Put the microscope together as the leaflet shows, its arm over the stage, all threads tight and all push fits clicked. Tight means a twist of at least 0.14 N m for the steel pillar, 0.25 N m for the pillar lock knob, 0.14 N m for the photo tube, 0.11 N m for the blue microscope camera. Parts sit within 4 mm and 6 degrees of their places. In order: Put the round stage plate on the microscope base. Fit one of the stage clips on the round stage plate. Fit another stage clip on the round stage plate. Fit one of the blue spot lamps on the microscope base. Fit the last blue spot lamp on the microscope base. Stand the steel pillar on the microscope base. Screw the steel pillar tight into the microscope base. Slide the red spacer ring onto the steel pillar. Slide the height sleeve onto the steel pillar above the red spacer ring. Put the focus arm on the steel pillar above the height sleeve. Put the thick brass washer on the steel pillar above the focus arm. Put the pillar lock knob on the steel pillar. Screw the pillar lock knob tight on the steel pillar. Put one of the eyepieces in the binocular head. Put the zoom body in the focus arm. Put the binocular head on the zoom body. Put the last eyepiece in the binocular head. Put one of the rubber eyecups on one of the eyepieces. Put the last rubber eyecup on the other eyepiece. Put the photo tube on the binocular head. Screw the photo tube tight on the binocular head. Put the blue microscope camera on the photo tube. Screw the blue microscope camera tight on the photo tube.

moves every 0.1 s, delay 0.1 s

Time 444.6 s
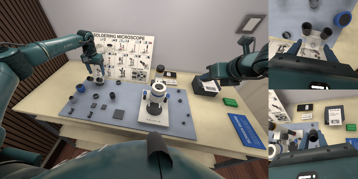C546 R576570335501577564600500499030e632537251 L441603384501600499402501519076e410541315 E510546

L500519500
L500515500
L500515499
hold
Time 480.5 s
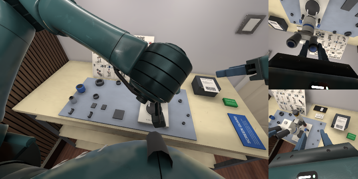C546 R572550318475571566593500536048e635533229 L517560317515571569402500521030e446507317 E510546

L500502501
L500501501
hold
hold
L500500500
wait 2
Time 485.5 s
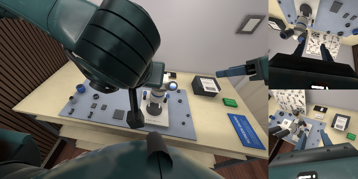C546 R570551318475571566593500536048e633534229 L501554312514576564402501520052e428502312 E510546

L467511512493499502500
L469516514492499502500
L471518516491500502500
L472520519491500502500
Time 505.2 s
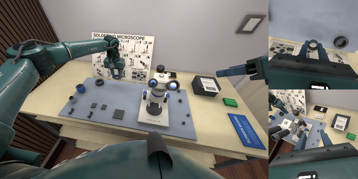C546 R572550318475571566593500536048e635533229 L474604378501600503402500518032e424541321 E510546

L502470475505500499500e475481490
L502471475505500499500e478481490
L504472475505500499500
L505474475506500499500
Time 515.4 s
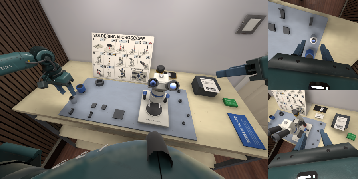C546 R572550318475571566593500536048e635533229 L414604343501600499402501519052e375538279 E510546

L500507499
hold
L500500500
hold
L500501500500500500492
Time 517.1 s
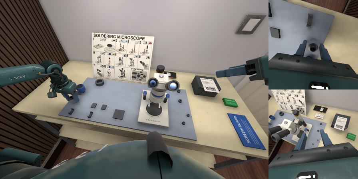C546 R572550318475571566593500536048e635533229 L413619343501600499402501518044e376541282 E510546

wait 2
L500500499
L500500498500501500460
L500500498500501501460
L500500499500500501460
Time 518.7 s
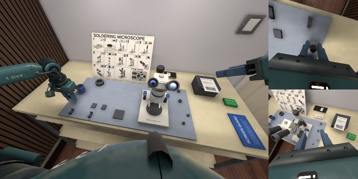C546 R572550318475571566593500536048e635533229 L413615342500600500402500519029e375541280 E510546

L504469499
L510469498500497500500
L518470497500495500500
L527472496500494500500
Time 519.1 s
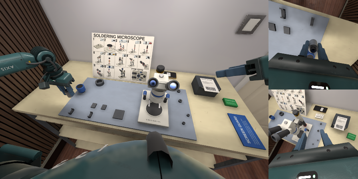C546 R572550318475571566593500536048e635533229 L415602342500600500401500516029e375539279 E510546

L532473497500493500500e508491514
L534475496500493500500e509490516
L534476495500493500500e510490517
L533476494499492500500
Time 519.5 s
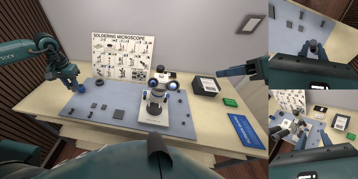C546 R572550318475571566593500536048e635533229 L428590340500600500400500506029e378535284 E510546

L533476494499492499500
L533476494500492499500
L533475494500492500500
L533475495500493500500
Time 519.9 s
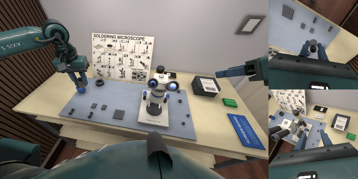C546 R570551318475571566593500536048e633534229 L440581337501600500400501494029e381533292 E510546

L534475496500493500500
L534475497500492500500e522483519
L534476497500492500500e523482518
L534479497500491499500e524484517
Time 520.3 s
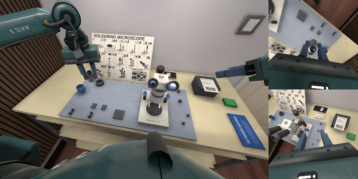C546 R570551318475571566593500536048e633534229 L455570336500600500402500483029e390527300 E510546

L533481498500489499500
L533484499500487500500
L535486499500486500500
L536488499500486500500
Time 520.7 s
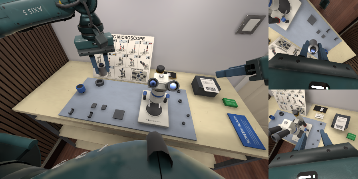C546 R570551318475571566593500536048e633534229 L470562335500600500406500467029e401520308 E510546

L535489499500485499500
L535489499500484499500
L536488499500484500500
L538489499500484500500
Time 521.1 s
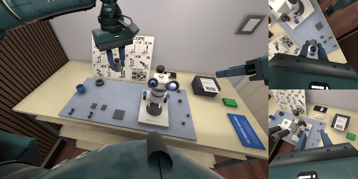C546 R570551318475571566593500536048e633534229 L485557334501600500416501446029e414515313 E510546

L538492499500484500500
L537493498500485500500
L537493496501486499500e534487501
L537497494501487499500
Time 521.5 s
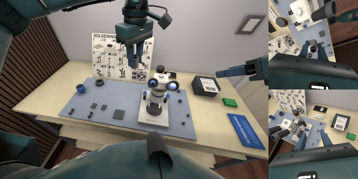C546 R570551318475571566593500536048e633534229 L501553334500600500431500428029e430510316 E510546

L536501493500489500500
L535505495500491500500
L533508496500493499500
L526510496500494499500
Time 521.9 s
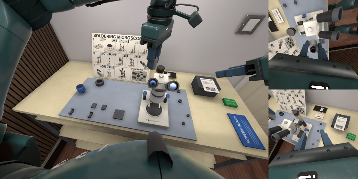C546 R570551318475571566593500536048e633534229 L517553331500600500444500417029e444507316 E510546

L518511497500496500500
L509511499
L503510499
L500506500
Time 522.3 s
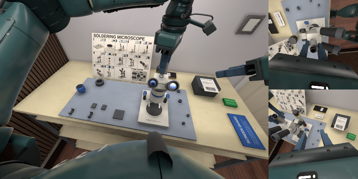C546 R570551318475571566593500536048e633534229 L526558330500600500450500414029e452509316 E510546

L499502500
hold
L500500500
hold
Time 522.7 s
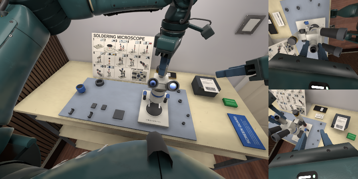C546 R570551318475571566593500536048e633534229 L526559330500600500449501414029e452509317 E510546

hold
L500501501
L500502502
hold
L500501502500500499500
hold
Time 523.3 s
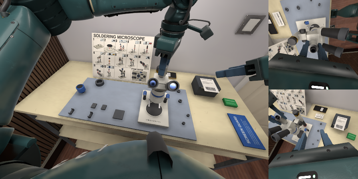C546 R570551318475571566593500536048e633534229 L526560331500600500449500414029e452510317 E510546

hold
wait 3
L500501499
hold
L500501500
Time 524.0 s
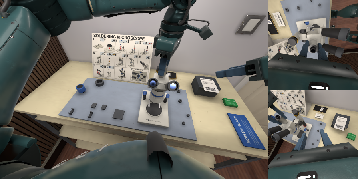C546 R570551318475571566593500536048e633534229 L526560331501600500449501414029e451510317 E510546

L500501500
L500501500
L500501500
L500501500
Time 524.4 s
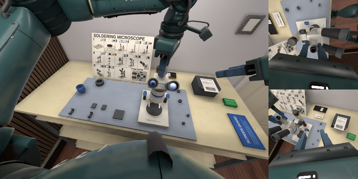C546 R570551318475571566593500536048e633534229 L526561331501600500449501414029e451510317 E510546

L500501500
L500501500
hold
L500501500
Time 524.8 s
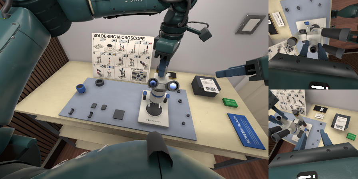C546 R570551318475571566593500536048e633534229 L526561331501600500449501414029e451511317 E510546

hold
L500501500
L500501500
L500501500
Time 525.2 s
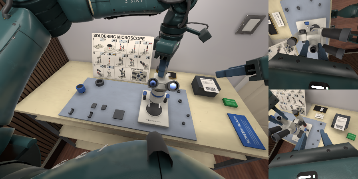C546 R570551318475571566593500536048e633534229 L526562331501600500449501414029e451511317 E510546

L500501500
L500501500
L500501500
hold
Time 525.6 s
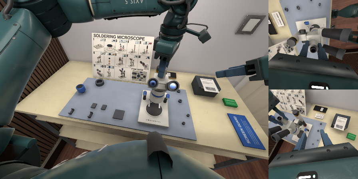C546 R570551318475571566593500536048e633534229 L526562331501600500449501414029e451511317 E510546

L500502500
L500502500499500500500
L500500500500500500500
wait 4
L500500500500509500500
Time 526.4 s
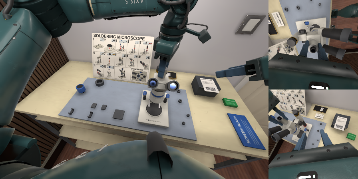C546 R570551318475571566593500536048e633534229 L526562331501600500449501414029e451511317 E510546

L500501500500519500500
L500501500500533500500
L500501500500545500500
L500501500500550500500
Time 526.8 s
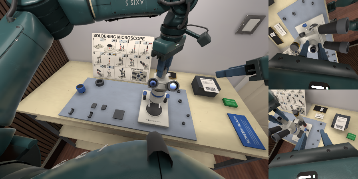C546 R570551318475571566593500536048e633534229 L526562331501600500422501438029e452512318 E510546

L500501500500551500500
L500501501500551499500
L500501501500551499500
L500501500500551499500
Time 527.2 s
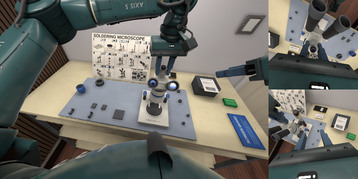C546 R570551318475571566593500536048e633534229 L526562331501600499400501509029e452516319 E510546

L500501500500551500500
L500501500500552499500
L500501500500552499500
L500501501500551500500
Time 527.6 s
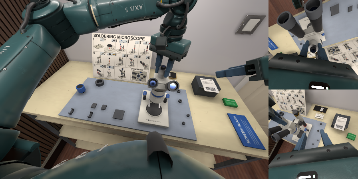C546 R570551318475571566593500536048e633534229 L525562330500600500435501576029e452519320 E510546

L501501501500551500500
L500501501500552499500
L500501501500551499500
L501502501500551500500
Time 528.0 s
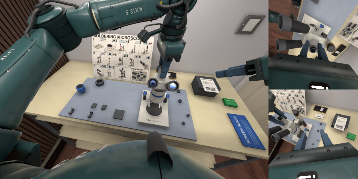C546 R570551318475571566593500536048e633534229 L525562331500600500506500600029e452522321 E510546

L501502501500551500500
L501502501499552499500
L501502501499552500500
L501502500500551500500e499497499
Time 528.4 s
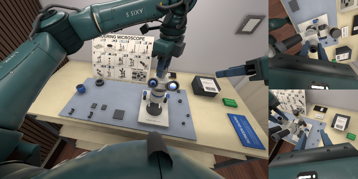C546 R570551318475571566593500536048e633534229 L525562331500600500574500567029e453524321 E510546

L501501500500551500500e498492499
L501501500500551500500e499497500
L501501500500549500500e500502500
L500501500500539500500
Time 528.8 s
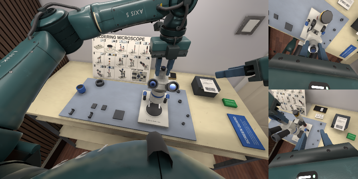C546 R570552318475571566593500536048e633534229 L525563331500600501600500498029e452523321 E510546

L500501500500526500500
L500501500499513500500
hold
hold
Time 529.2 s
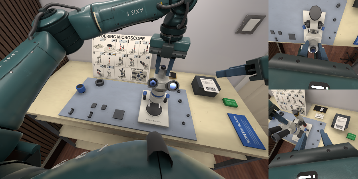C546 R570551318475571566593500536048e633534229 L525562331500600501594500465029e453523321 E510546

L500501500500500500514
L500501500500500500510
hold
hold
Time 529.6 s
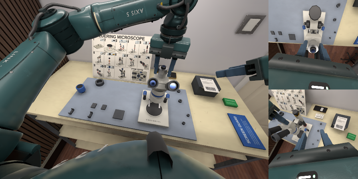C546 R570551318475571566593500536048e633534229 L525563331500600501594501465039e453523321 E510546

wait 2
L500500500500492500500
L500499500500482500500
L500499500500468500500
L500500500500456500500
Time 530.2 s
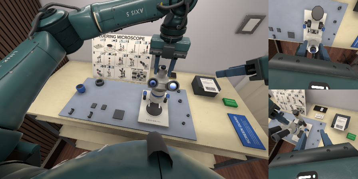C546 R570551318475571566593500536048e633534229 L525562331500600501597501478039e453523321 E510546

L500500500500450499500
L500500500500449499500
L500500499499449500500
L500500499499448500500
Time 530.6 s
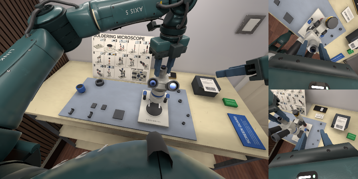C546 R570551318475571566593500536048e633534229 L525562331500600500589500546039e452521321 E510546

L500500499500448500500
L500500500500449500500
L500500500500449500500
L500500500500449500500e499491498
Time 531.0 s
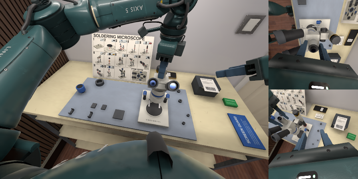C546 R570551318475571566593500536048e633534229 L525562330500600500532500595039e452519320 E510546

L500500500500449500500e499490497
L500500500500449500500e499492497
L500500500500449500500e500493498
L501500501500451500500e500492498
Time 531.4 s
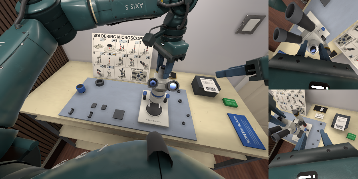C546 R570551318475571566593500536048e633534229 L526563330500600500457501590039e452516319 E510546

L500501500500461500500
L500501500500474500500
L499500500500487500500
hold
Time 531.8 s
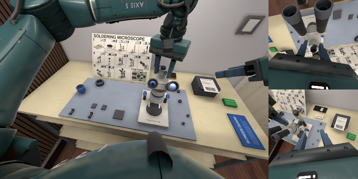C546 R570552318475571566593500536048e633534229 L526563331500600500414500552039e452514319 E510546

L500500500
hold
L500500500500500500493
L500500500
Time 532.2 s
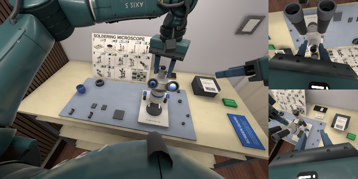C546 R570552318475571566593500536048e633534229 L526563331500600500413501549038e451514318 E510546

L500500500500500500493
hold
L500500500500500500493
hold
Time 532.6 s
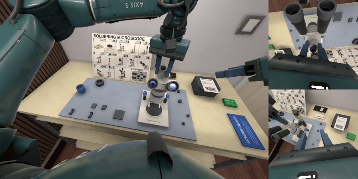C546 R570552318475571566593500536048e633534229 L526563331500600500413500549029e451514318 E510546

hold
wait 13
L500500500500504500500
L500500500500510500500
L500500500500514500500
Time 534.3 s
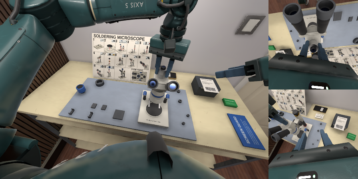C546 R570552318475571566593500536048e633534229 L526563331500600500415500552029e451514318 E510546

L500500500500515500500
L500500500500516500500
L500500500500516500500
L500500500500515500500
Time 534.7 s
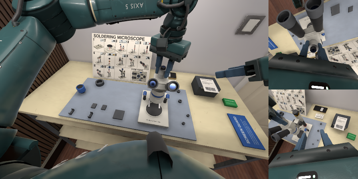C546 R570552318475571566593500536048e633534229 L526563331500600500429500571029e452515319 E510546

L500500500500515500500
L500500500500515500500
L500500500500515500500
L500500500500516500500
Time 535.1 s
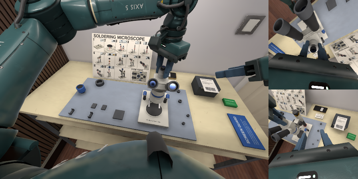C546 R570552318475571566593500536048e633534229 L526563331500600500447500585029e452516319 E510546

L500500500500516500500
L500500500500515500500
L500500500500515500500
L500500500500515500500
